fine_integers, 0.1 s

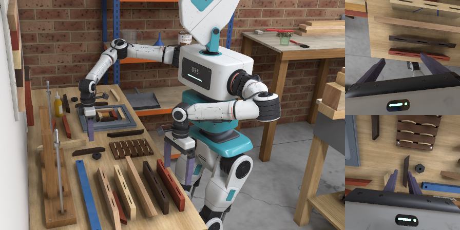R 526 -281 80, -3 1 -100, 28 96 0, 34. L 400 250 138, 0 0 -100, 0 -100 0, 128. Base. Camera 1167 1235 957, -54 -73 -42, -82 57 6
52649,-28142,8025,-4378,-30760,-58,3356,39990,24984,13830,-31413,-23,-19,12800,0,0,0

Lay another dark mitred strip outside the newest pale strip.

54180,-26949,7526,-3199,-31220,-9,3356,39981,24975,13804,-31420,-24,-11,12800,-1,5,1
